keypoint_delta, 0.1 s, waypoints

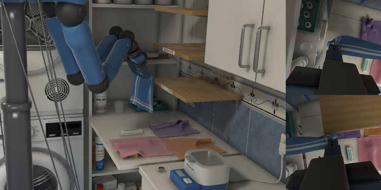R 34 398 1933, 47 86 18, 35 0 -94, 2. L -38 400 2128, 44 89 16, 35 0 -94, 2. Base. Camera 677, 1 25 97, 100 -3 0

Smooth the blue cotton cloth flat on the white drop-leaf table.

R505500502500501495497501504 L504500501499501506502501497 B497499500
